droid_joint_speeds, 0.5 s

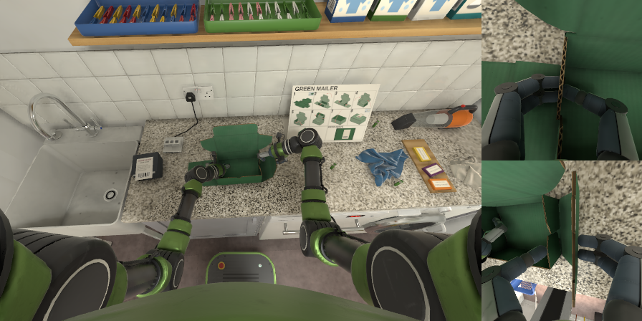R joints 5 11 87 57 -96 84, 555 -130 104, 15 28 -95, 10 -96 -27, 41, tips 0 -29 130, 12 29 131, -12 29 131. L joints -7 -2 83 48 -47 63, 583 114 10, 64 4 -77, 6 -100 0, 0, tips 0 6 127, 12 -9 129, -12 -8 128. Torso joints 816. Base. Head 0 60. Camera 96 -1 895, 50 0 -87, 0 -100 0

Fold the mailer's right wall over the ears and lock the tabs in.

[-0.42, -0.12, 0.10, -0.16, 0.46, 0.07, 0.68, 0.000, 0.000, 0.000, 0.000, 0.003, 0.001, 0.000, -0.002, -0.002, 0.00, 0.00, 0.00, 0.00, 0.00, 0.00, 1.00, 0.000, 0.000, 0.000, 0.000, 0.000, 0.000, 0.000, 0.000, 0.000, 0.000, 0.000, 0.000, 0.000, 0.00, 0.00]
